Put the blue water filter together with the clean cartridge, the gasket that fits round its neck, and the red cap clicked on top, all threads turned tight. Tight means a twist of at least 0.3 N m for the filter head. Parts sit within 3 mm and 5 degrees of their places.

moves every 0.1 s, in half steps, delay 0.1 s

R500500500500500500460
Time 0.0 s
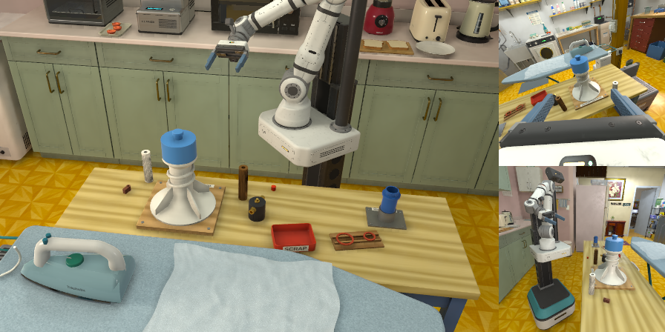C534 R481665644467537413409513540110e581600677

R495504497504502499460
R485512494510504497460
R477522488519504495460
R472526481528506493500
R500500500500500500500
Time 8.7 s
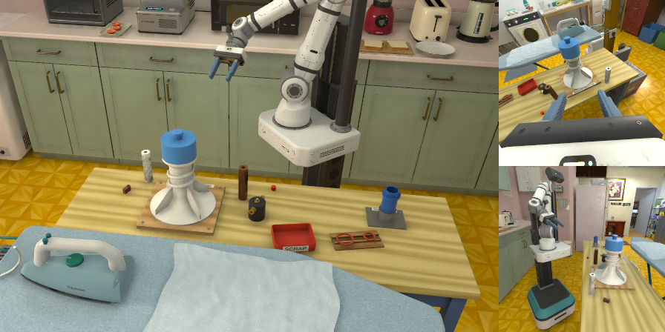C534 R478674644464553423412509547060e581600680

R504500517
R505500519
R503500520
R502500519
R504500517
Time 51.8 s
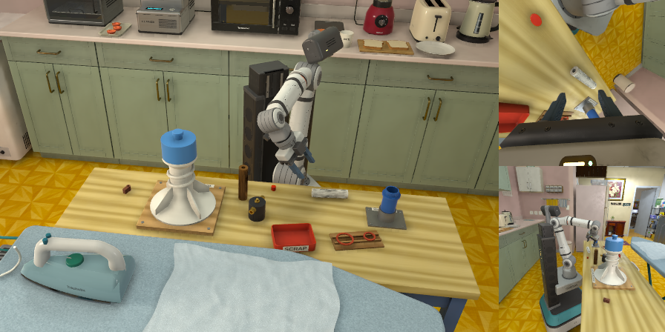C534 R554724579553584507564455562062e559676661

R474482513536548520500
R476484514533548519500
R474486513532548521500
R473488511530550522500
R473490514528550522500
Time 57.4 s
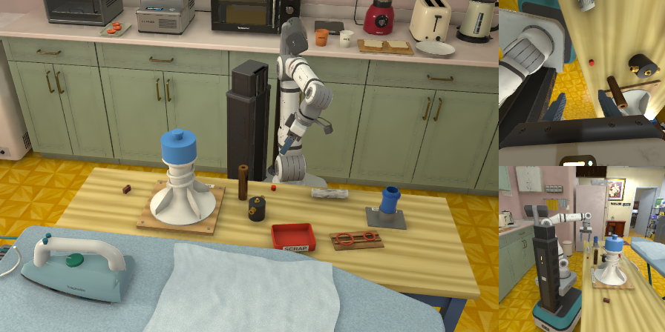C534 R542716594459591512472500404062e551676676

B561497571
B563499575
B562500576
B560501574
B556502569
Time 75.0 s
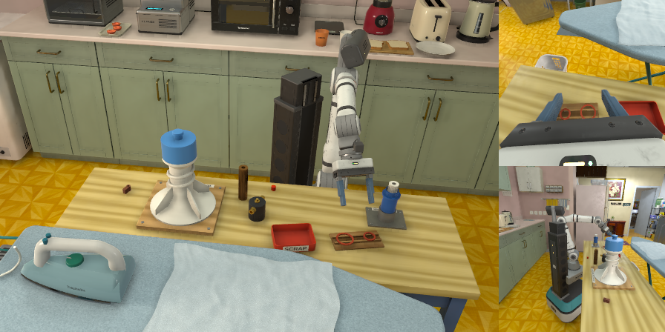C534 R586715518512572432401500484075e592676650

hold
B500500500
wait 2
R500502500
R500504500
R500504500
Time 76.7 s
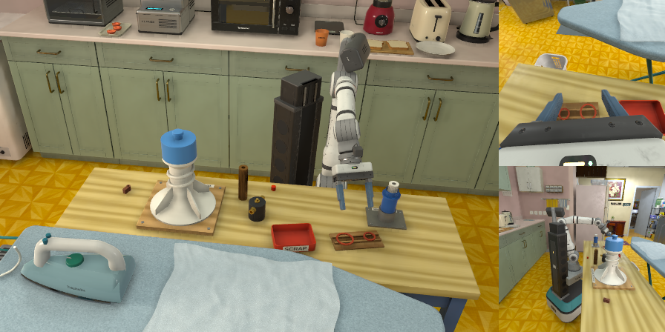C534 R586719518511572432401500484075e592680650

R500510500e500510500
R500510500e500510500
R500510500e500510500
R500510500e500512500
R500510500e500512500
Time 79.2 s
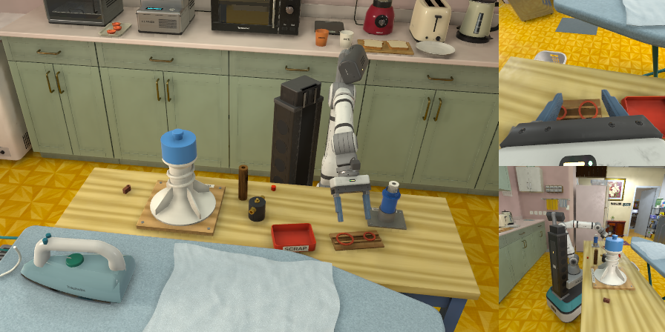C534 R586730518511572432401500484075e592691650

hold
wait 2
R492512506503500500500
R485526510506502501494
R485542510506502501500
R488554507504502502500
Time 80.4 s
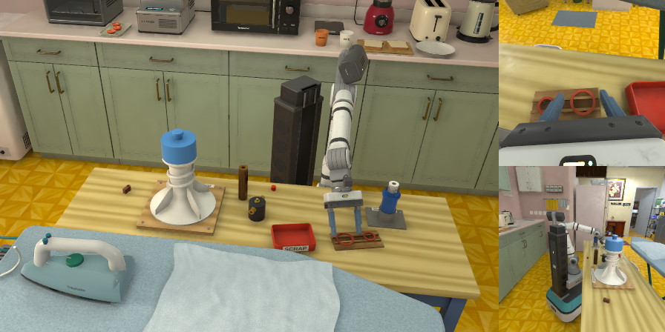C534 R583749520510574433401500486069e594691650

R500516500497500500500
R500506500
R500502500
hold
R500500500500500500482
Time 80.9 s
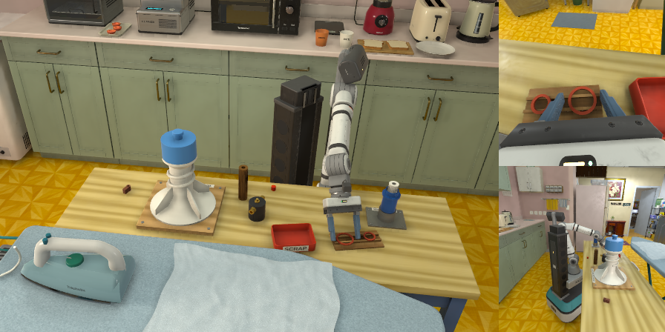C534 R583752520510572432401500486069e594691650

hold
hold
hold
hold
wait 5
R500486497
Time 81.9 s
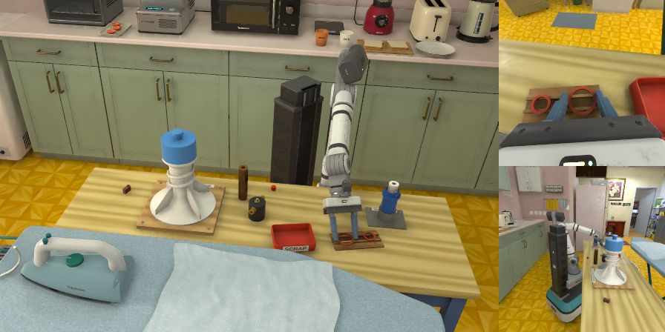C534 R583752520510572432401500486053e594691650

R499470496
R499456493
R501448494500498500500
R513450497500492500500
R526452500500484500500
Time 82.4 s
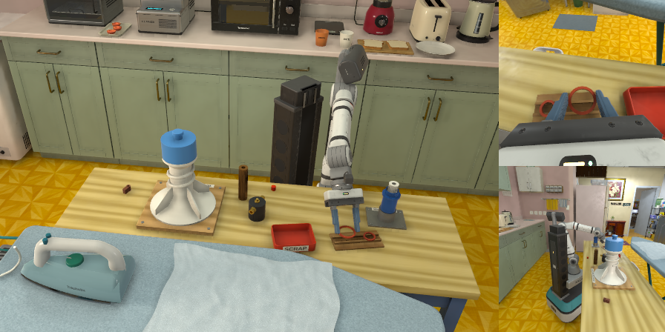C534 R584741519512573432401500483053e594691650

R537452504500476500500
R545450508500472500500
R550450514500468500500
R551452518500466500500
R549456522499466498500
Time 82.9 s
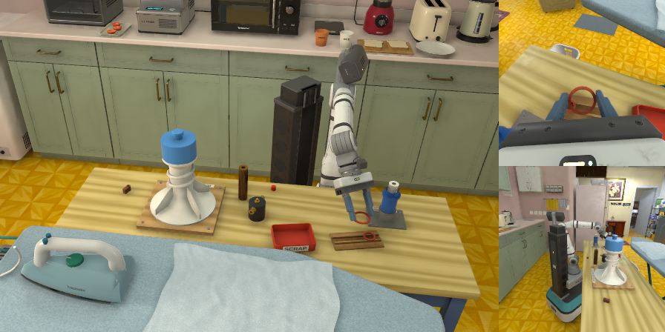C534 R595728522529573438409500458053e593691650

R548458525499466498500
R548462528500466500500
R548466531500466500500
R545470533502466499500
R542474536502466499500
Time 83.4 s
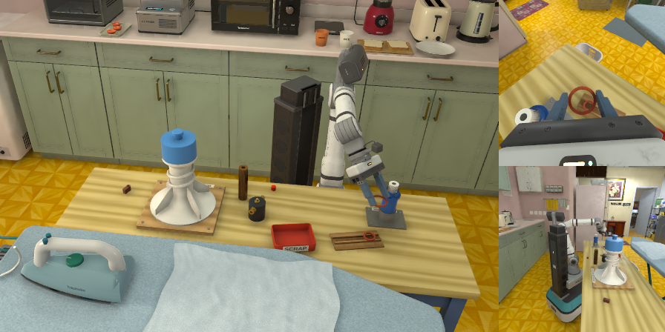C534 R608718530547572449427500432053e592691651

R540482537500466500500
R537488540500466500500
R534494539500466500500
R531498539500466500500
R530500540500466500500
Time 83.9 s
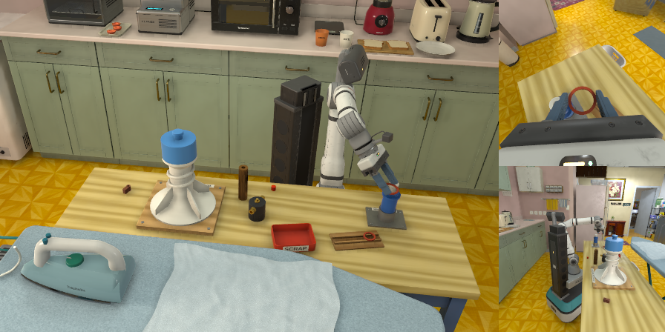C534 R618715540560572466451499413053e591691651

R527500543502466499500
R521500539502468499500
R518500535500472500500
R513500526501480502500
R507500518501488502500
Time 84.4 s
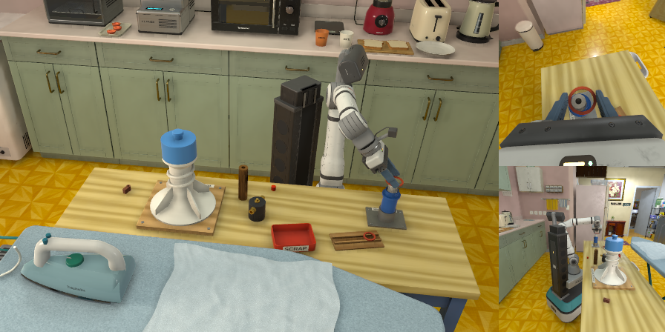C534 R624715550567573484477500403053e590691651

R503502507500494500500
hold
R500500500
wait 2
R499510498500498500500
R497522497
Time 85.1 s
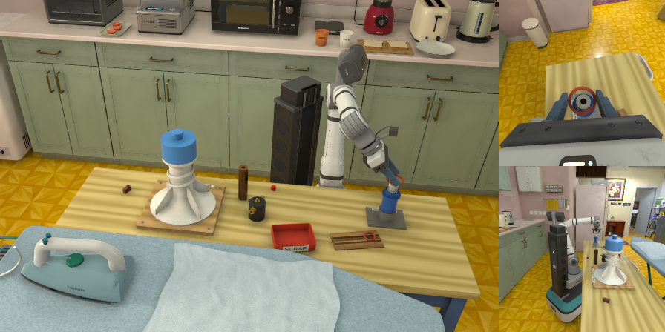C534 R624716551567573486480500402053e590691651

R499532498500496500500
R500534500
R500526500500498500500
R500516500500498500500
R500512500
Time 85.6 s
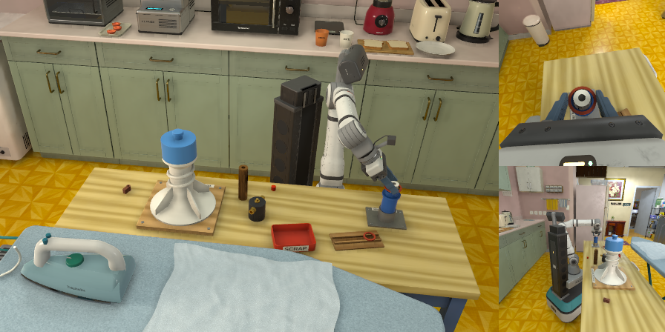C534 R624723551568572487482500402053e590691651

R500512500
R500510500
R500510500500498500500
R500510500
R500510500
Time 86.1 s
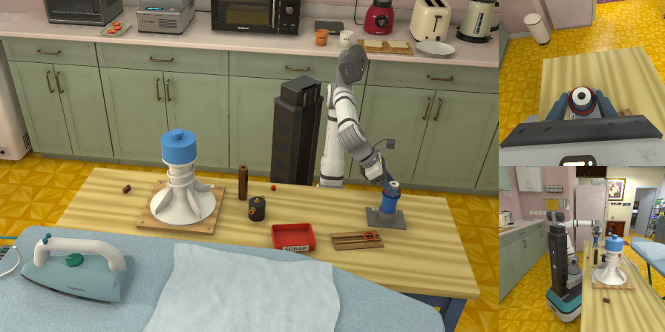C534 R624726551568572488483500401053e590691650

R500510500
R500510500
R500506500
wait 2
R500500500
hold
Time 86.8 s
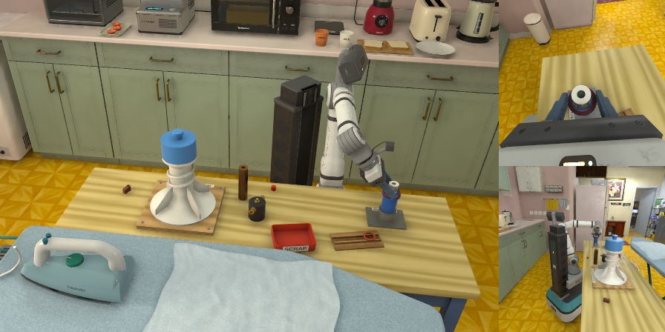C534 R624727551568572488483500402053e590691651

hold
hold
R500500500500500500516
hold
hold
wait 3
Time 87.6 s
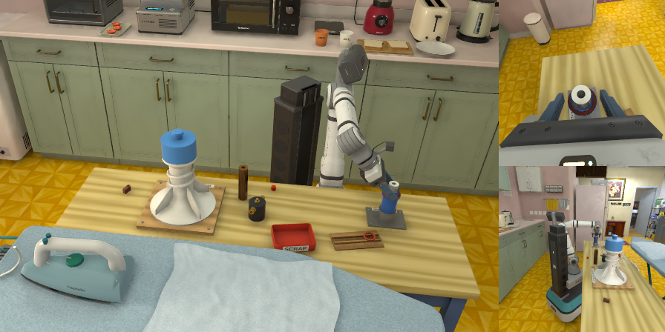C534 R624727551568572488483500402069e590691651

R500494500
R500480503
R499466506
R501456507
R498458507501500502509
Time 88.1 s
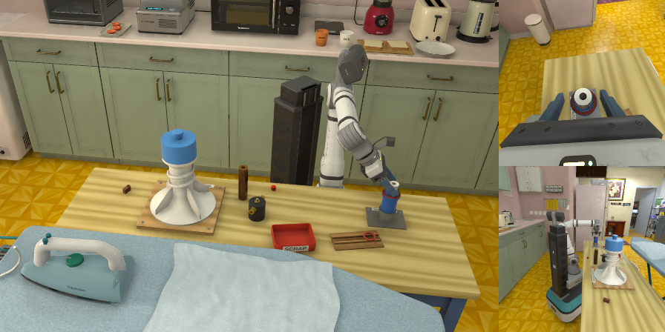C534 R623721552568572488483500402069e590691651

R491472508501500507500
R479488509503500513500
R468498511505500519500
R458506511504500525500
R449516513504500527500
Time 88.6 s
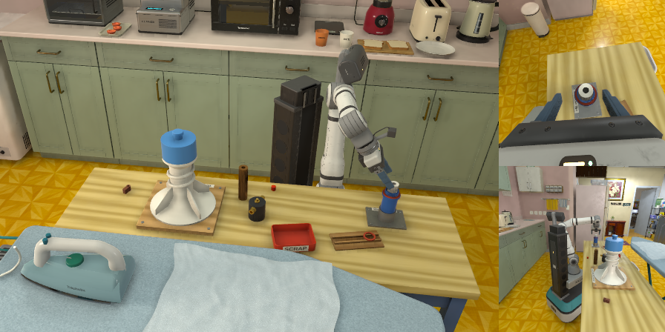C534 R617718554557581490483500401078e590691651

R444520514505500529500
R445522511505498529500
R449522507501490527500
R457520507494476525500
R459516507490464523500
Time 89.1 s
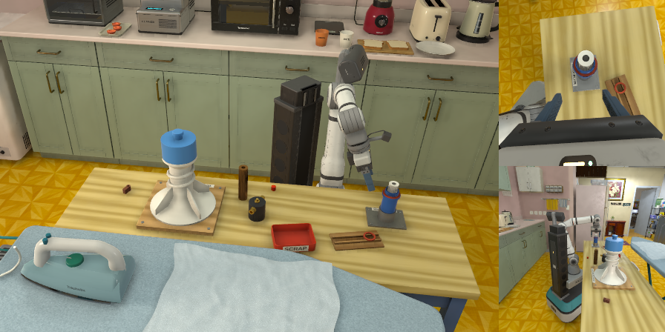C534 R603723557536593494492497400078e591691650

R462512507489456522500
R464510506489454522500
R465508508491450520500
R465508508492448519500
R465506505492446519500
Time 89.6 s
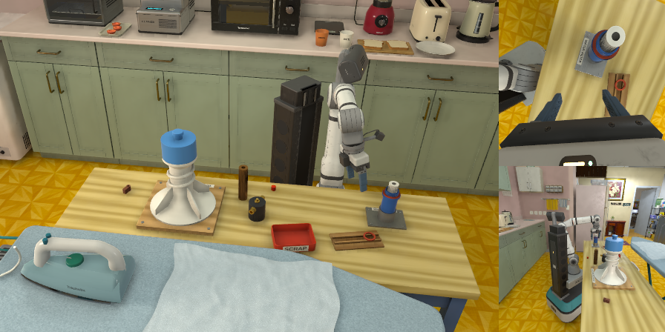C534 R593726559520598497537490408078e591691651

R468504505494444518500
R468504505495440517500
R468504505497436515500
R471502505497432515500
R474500506497430512500
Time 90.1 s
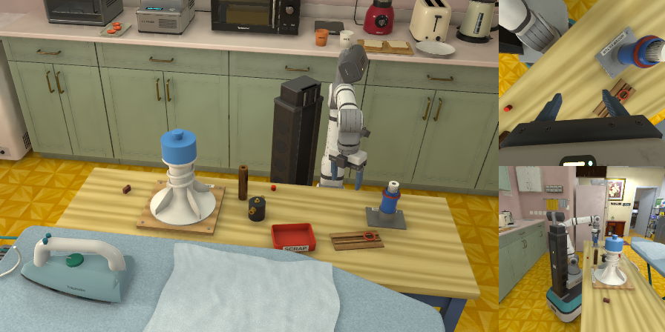C534 R585727560506600499582495444078e592691650

R477500503499426511500
R481500502500420510500
R491500502499410506500
R498500501501402502500
R500500500500398500500
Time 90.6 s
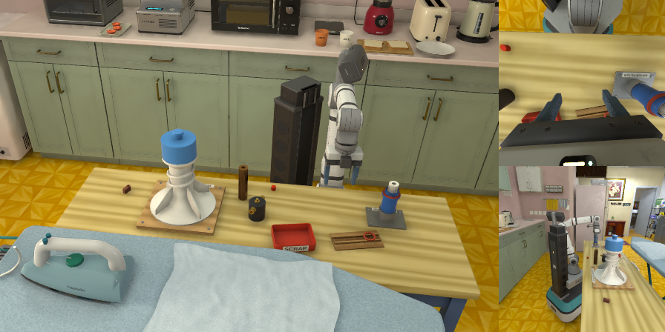C534 R581727561500600500598500519078e592691651

R499500498500396500500
R500500500500396500500
R502500499501396502500
R500500500500396500500
R500500500500396500500
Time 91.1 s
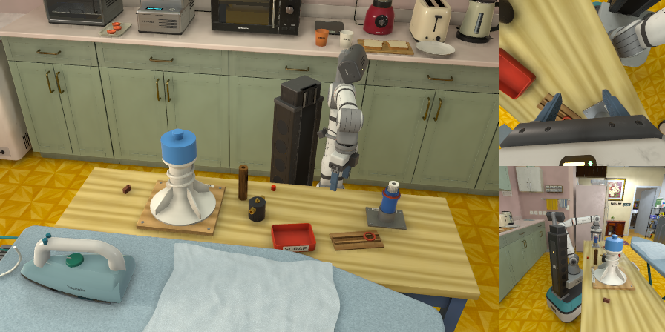C534 R581727561500600500540500592078e592691651

R500500500500396500500
R500500500500398500500
R500500500500408500500
R500500500500424500500
R500500500500446500500
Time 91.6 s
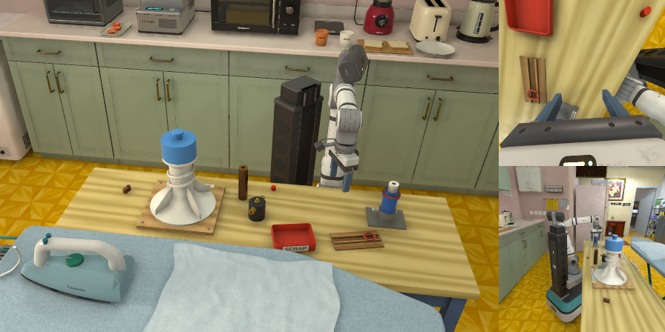C534 R581727561501600500456500590078e592691650

R500498500500466500500
hold
R500500500498496501500
hold
hold
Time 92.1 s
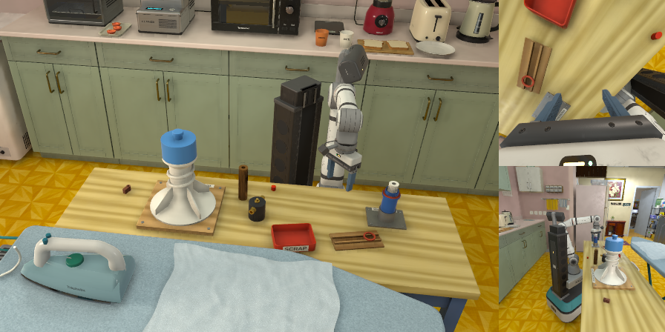C534 R581727561500600499442500582078e592691651

hold
B500500502
B499500508
B498500519
B497500533
B495500548
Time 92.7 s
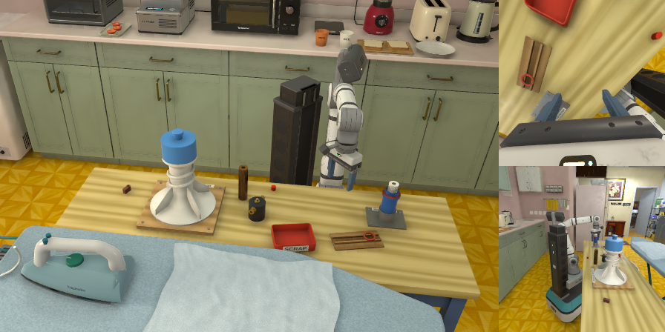C534 R582727562500600499440500580078e591691652

R501500502 B494499561
B493499574
R503500500 B493499584
B492498595
B492498604
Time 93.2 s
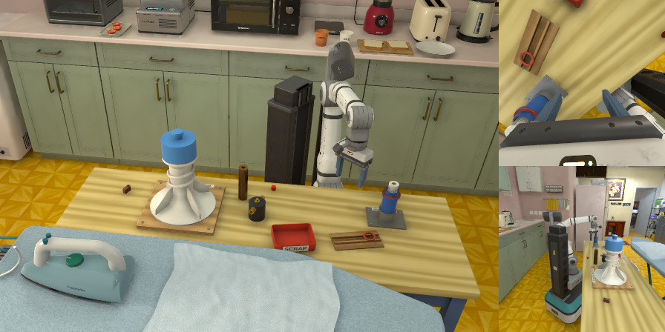C534 R595727568500600499424500565078e584691657

B491496608
B491496611
B491494612
B492495611
B492492606
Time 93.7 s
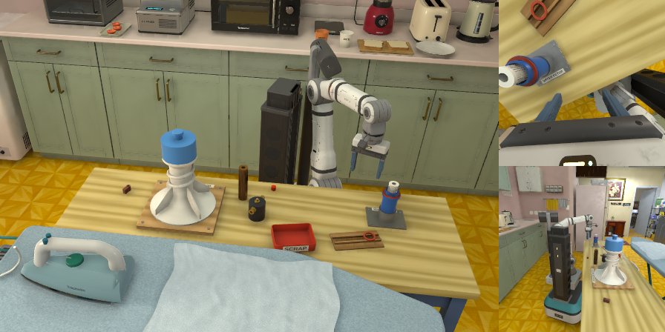C534 R608727579500600499410500543078e573691662

B493492602
B493491594
B494490582
B496489573
B497488561
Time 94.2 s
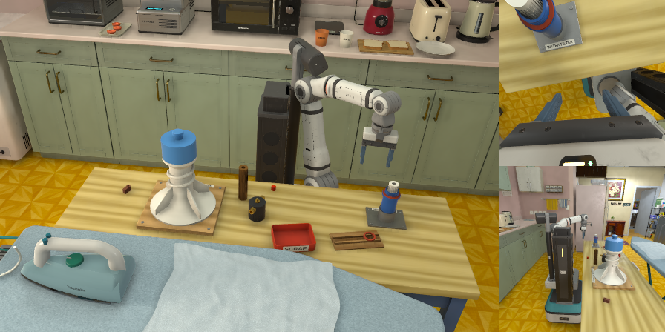C534 R617727592500600500402500519078e562691664

R499500498 B498487548
B499486535
B500486523
B496486514
B488485508
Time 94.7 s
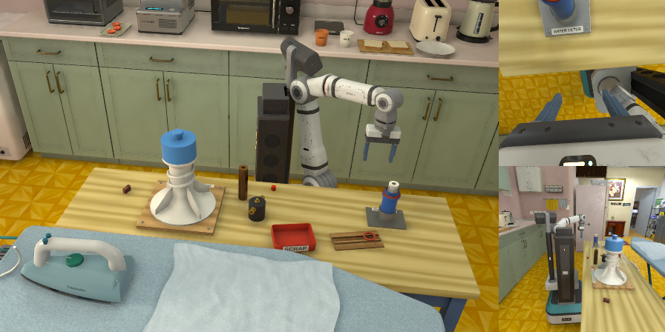C534 R620727597500600500400500509078e559691664

B478486498
B468487485
B461488478
B455489475
R499500498 B449490471
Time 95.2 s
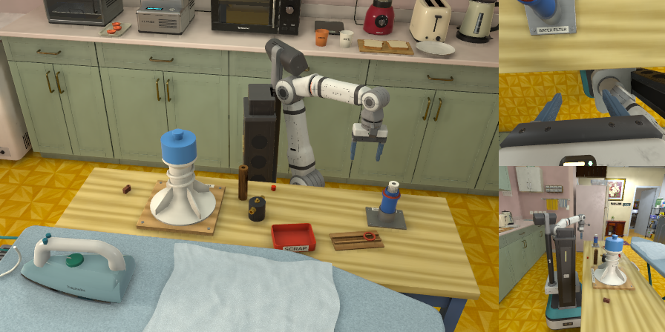C534 R604727598500600500400500507078e541691663

B445492468
B442493464
B441495461
B441496459
B443498460
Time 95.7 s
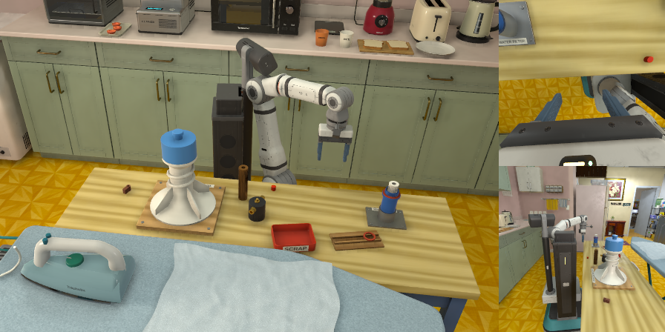C534 R573727596500600500400500509078e512691662

B446499462
B452500465
B459501469
B466501473
B474502478
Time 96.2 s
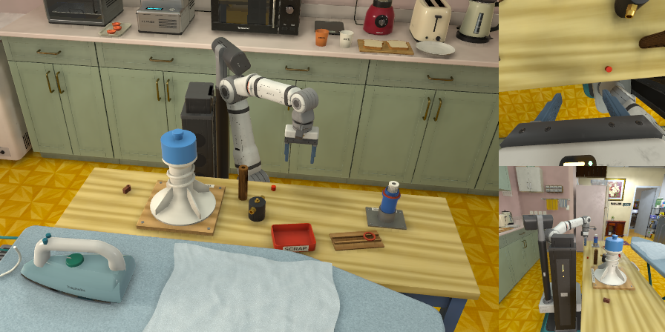C534 R545727592501600500401501514078e489691662

B484502481
R503500500
hold
hold
hold
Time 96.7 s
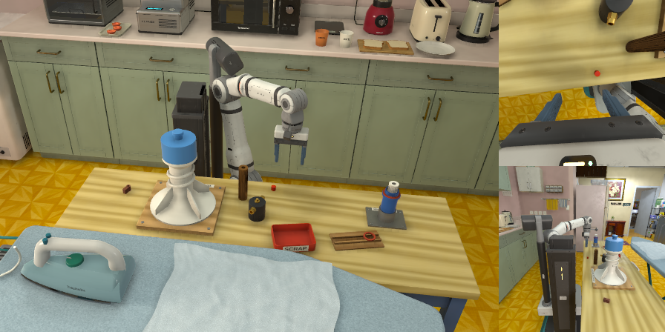C534 R542727591500600500401501516078e485691662

hold
B500500499
B501500495
B504500485
B507500471
B509500457
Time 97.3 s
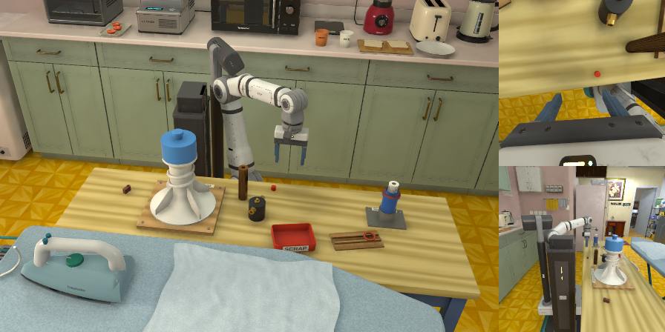C534 R542727590500600500402500518078e487691662

B511500442
R499500498 B514500428
R499500498 B516500415
B517500404
B518500394
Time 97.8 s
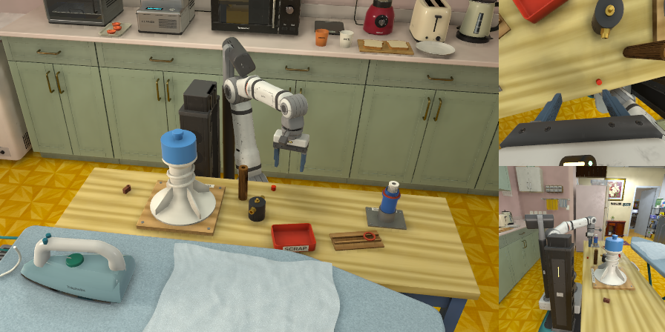C534 R540727579500600500406501535078e499691660

B519499387
R500500500500502500500 B520499380
R499500498 B519500377
B519500375
B519499377
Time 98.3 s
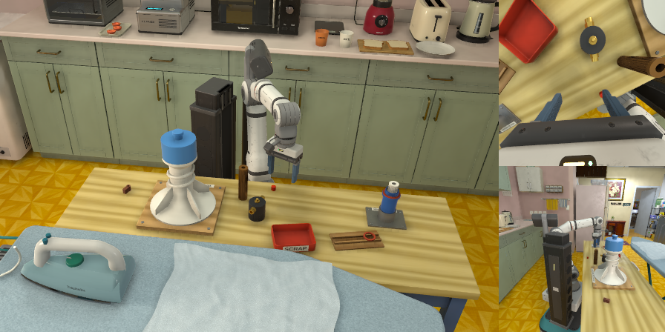C534 R532727565500600499420501560078e514691654

B518500381
B517500388
B515500396
B513500406
R501500502 B510500419
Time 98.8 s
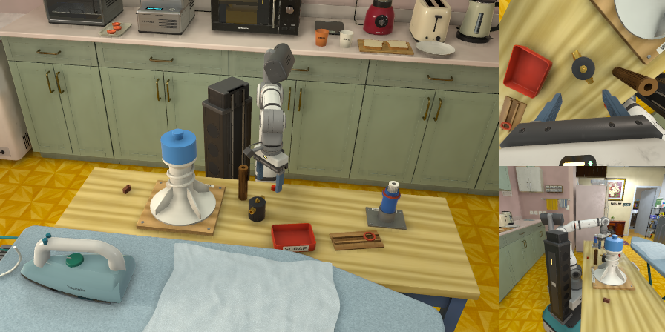C534 R520727556500600499439501580078e526691646

B509500436
R501500502500498500500 B506501451
B504501466
hold
hold
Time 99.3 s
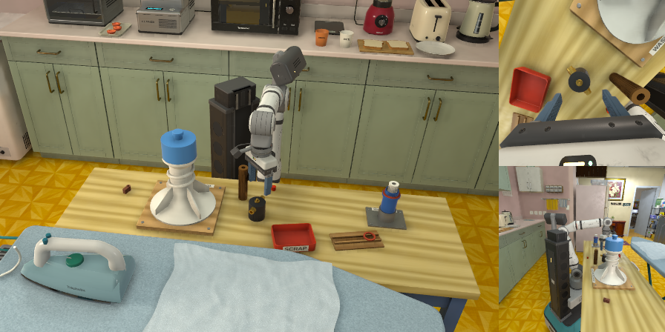C534 R515727554500600500446500584078e530691643

R502500499
R502500499
hold
hold
R500512497 B500500500
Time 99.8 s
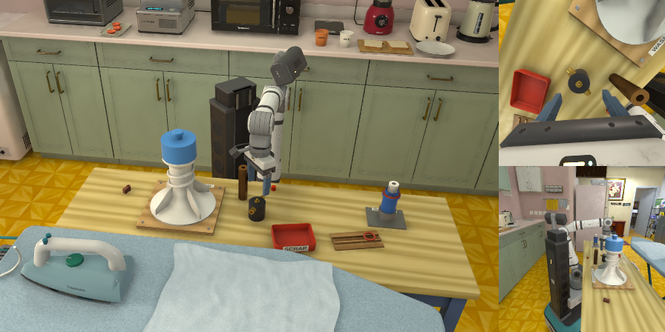C534 R514727554500600500447500585078e530691643

R501526492500500500493
R500540490
R501550492
R501554492
R499552493
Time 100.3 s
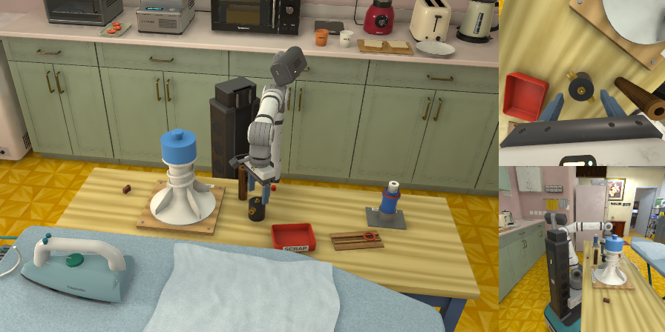C534 R515738552500600500447500585071e530691643

R499548496
R500544497
R500534497
R500524500
R500512500
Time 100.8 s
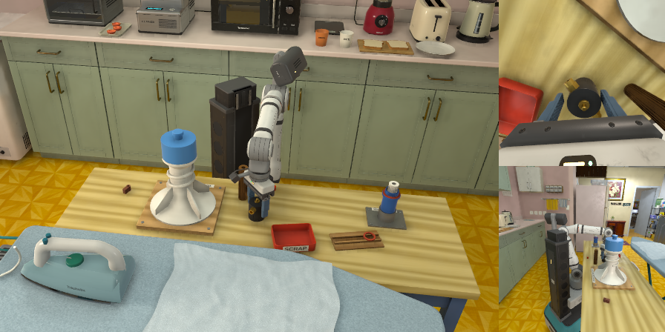C534 R515749551500600500447500585071e530691643

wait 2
R500498500500500500460
R500500500500500500460
R500500500500500500460
R500500500500500500460
R500498500500500500460
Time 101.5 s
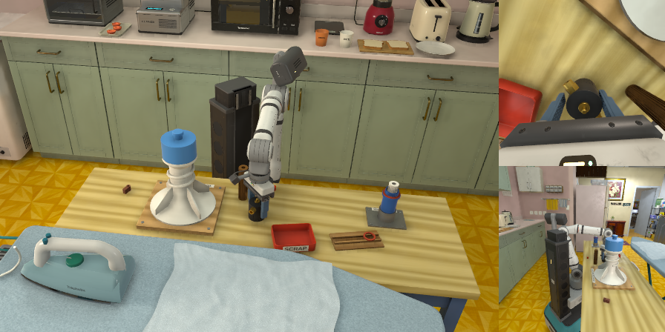C534 R515750551500600500447500585055e530691643

R500500500500500500490
R500500500500500500490
R500500500500500500490
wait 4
R500484500
R498468501
R500464503500494500500
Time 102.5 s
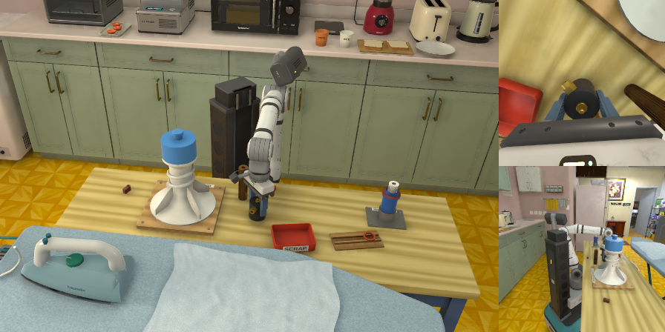C534 R514746551500600499447500585055e530691643

R500466503500488500500
R500470503500478500500
R500474503500470500500
R501478502501466502500
R501478502501464502500
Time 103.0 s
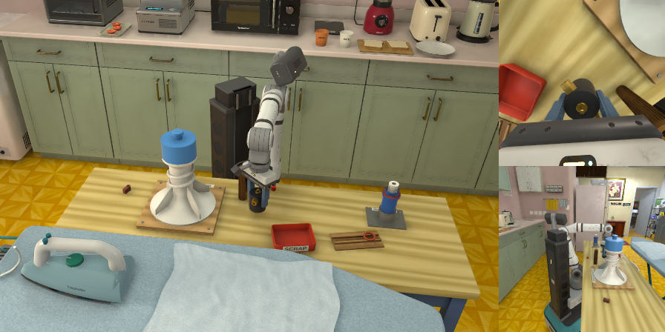C534 R514739552500600500430500571055e530691643

R500478503502462499500
R498478504502462499500
R500482503500466500500
R501488502500470500500
R500494500500478500500
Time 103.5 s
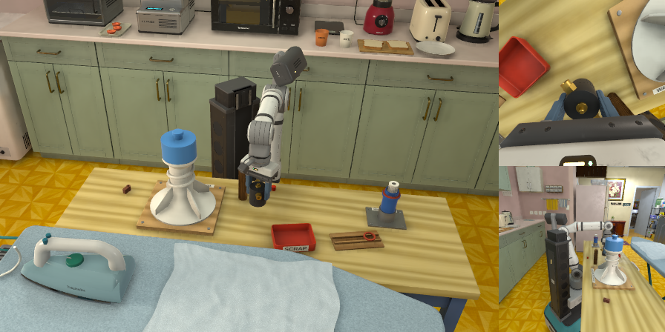C534 R514734552500600500410500544055e530691642

R499500498500486500500
hold
hold
R500498500
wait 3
B499500503
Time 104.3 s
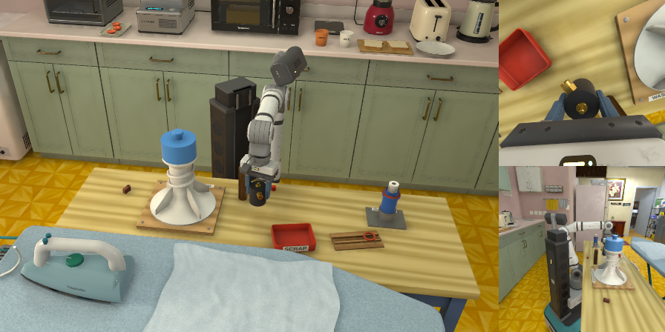C534 R514734552500600500408500539055e530691642

B497500510
B494500523
R501500502500498500500 B491500539
B488499555
B485499570
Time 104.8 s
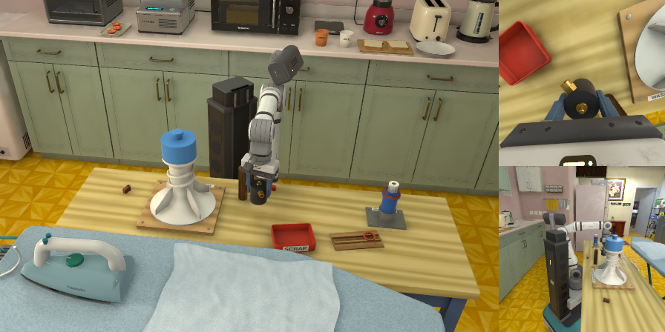C534 R516734555500600500405500533055e526691646

B482498582
B480497593
R500498500 B479497603
B478496610
B478494614
